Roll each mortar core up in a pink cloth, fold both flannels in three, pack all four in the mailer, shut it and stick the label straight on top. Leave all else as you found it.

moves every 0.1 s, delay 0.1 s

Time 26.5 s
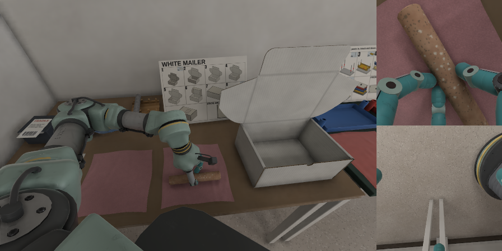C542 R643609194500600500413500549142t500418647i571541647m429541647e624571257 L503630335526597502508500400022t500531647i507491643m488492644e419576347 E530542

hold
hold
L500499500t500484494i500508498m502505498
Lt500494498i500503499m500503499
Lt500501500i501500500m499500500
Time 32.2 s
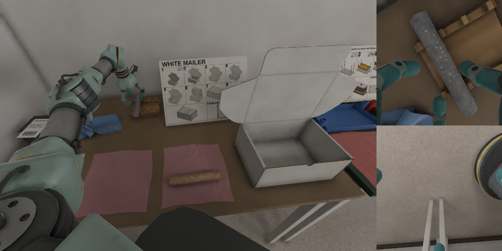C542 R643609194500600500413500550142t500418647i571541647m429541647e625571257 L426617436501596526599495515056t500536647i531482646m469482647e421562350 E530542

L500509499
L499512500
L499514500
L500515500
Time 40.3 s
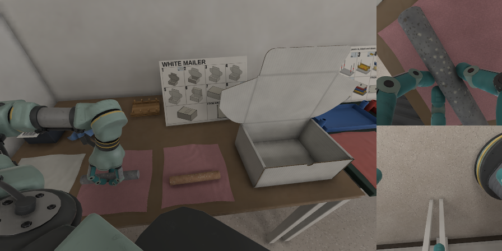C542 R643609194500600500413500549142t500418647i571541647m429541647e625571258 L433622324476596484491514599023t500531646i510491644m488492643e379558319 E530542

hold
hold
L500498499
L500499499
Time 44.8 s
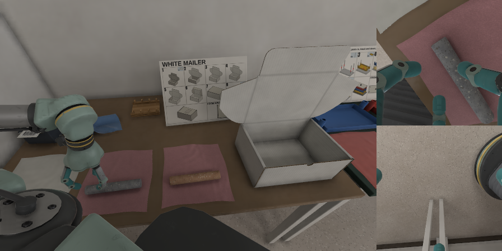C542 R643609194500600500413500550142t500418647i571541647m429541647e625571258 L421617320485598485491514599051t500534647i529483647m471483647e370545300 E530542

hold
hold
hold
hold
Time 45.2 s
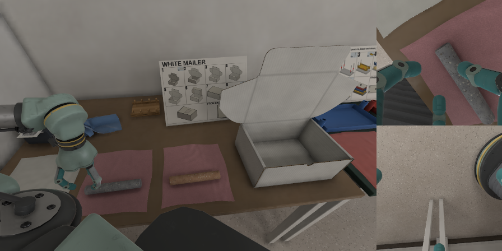C542 R644609195500600500413500549142t500418647i571541647m429541647e625571258 L419617320488598485491514599051t500534647i529483647m471483647e368541294 E530542

hold
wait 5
L501499500 B499500501
L503499501 B499500503
L505499503500501500500 B498500505
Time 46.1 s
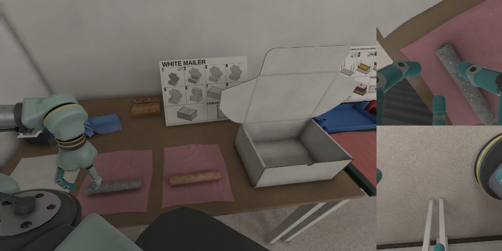C542 R644609195500600500413500549142t500418647i571541647m429541647e625571258 L419617320487598485491514599051t500534647i529483647m471483647e367542294 E530542

L506499505 B498501506
L507499506500502500500 B497501507
L509499508500502500500 B496501509
L511499509500502500500 B496501510
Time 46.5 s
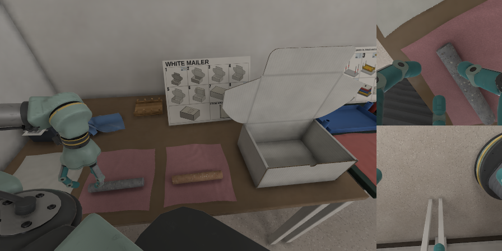C542 R643609195500600500413500549142t500418647i571541647m429541647e624571258 L421617322487598485492514599051t500534647i529483647m471483647e368543297 E530542

L513498510500503500500 B495501512
L514499512500503500500 B495501513
L516499512500504500500 B494501514
L517499513500504500500 B494501515
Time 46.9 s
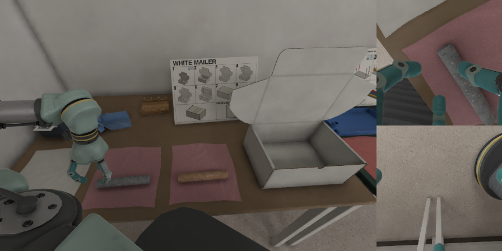C542 R645606189500600500413500549142t500418647i571541647m429541647e626568252 L427614320487598486496514599051t500534647i529483647m471483647e372544299 E530542

L519499514500504500500 B493501517
L521499515500504500500 B493501518
L522499516501504500500 B492501519
L524499516501505500500 B492502520
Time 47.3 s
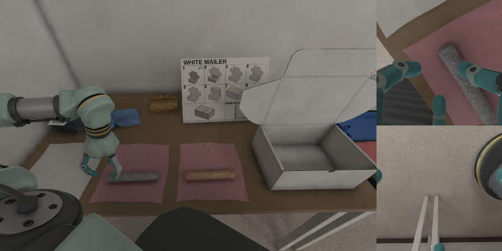C542 R645607194500600500413500549142t500418647i571541647m429541647e626569257 L433615331486598486500514599051t500534647i529483647m471483647e377551313 E530542

L525499516500505500500 B492502521
L526499517500505500500 B491501521
L527499518500505500500 B491501522
L529499517501506500500 B491502523
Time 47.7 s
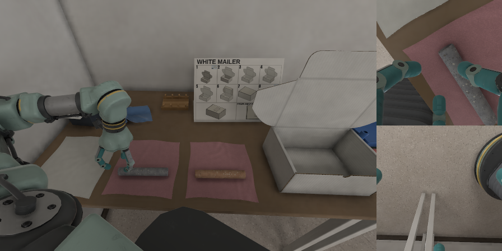C542 R646608190500600500413500549142t500418647i571541647m429541647e627571252 L443617332485598487506514599051t500534647i529483647m471483647e385560318 E530542

L530499517500506500500 B490502523
L531499517500506500500 B490502524
L531499516500506500500 B490502524
L532499516501506500500 B490502525
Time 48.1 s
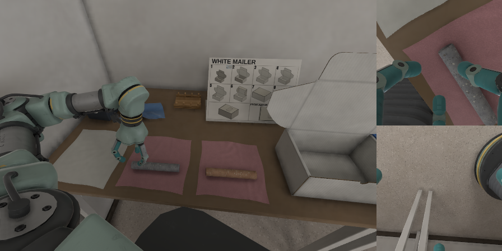C543 R644608186500600500414500550142t500418647i571541647m429541647e626570249 L453616337484598488514514598051t500534647i529483647m471483647e395565327 E530542

L533499516500506500500 B490502525
L533498515500506499500 B490502525
L533498515500506499500 B490501525
L533499514501506500500 B490501525
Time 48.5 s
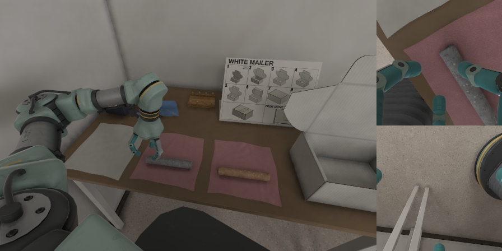C542 R646611191500600500413500549142t500418647i571541647m429541647e627573254 L465619346483598489520515597051t500534647i529483647m471483647e407571338 E530542

L534499513501506500500 B490502524
L534499512501506500500 B490502524
L533499512500506500500 B490502524
L533499511500506500500 B490502524
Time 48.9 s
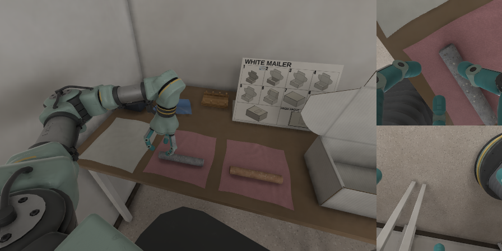C543 R645609188500600500413500549142t500418647i571541647m429541647e625571251 L475617348483598490527514595051t500534647i529483647m471483647e417569340 E530542

L532499510500506499500 B491502523
L532498509501505499500 B491501522
L531499509501505500500 B491501521
L530498508500505500500 B491502521
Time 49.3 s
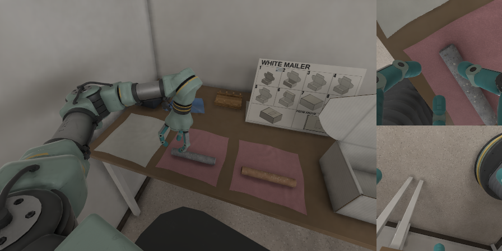C542 R647608188500600500413500549142t500418647i571541647m429541647e628570251 L489616352482598491533514593051t500534647i529483647m471483647e431567344 E530542

L528498507500505500500 B492502520
L526499506500505499500 B493501519
L526499506501505499500 B493501518
L525499505501504500500 B493501517
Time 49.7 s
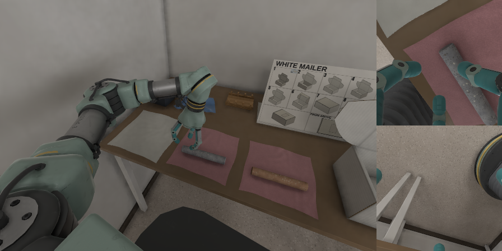C542 R644607188500600500413500550142t500418647i571541647m429541647e626569251 L498615356481598493540514590051t500534647i529483647m471483647e441565349 E530542

L523499504500504500500 B493501516
L521499503500503500500 B494501515
L519499503500503499500 B495501513
L517499503500503499500 B495501512
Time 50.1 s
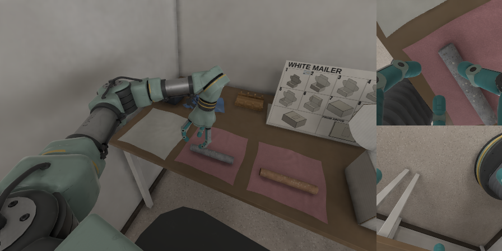C542 R646603192500600500413500549142t500418647i571541647m429541647e627565255 L508611361481598493544514589051t500534647i529483647m471483647e450560352 E530542

L515499502500503500500 B496501511
L513498501 B496501509
L511498501501502500500 B497501507
L508499501 B497501506
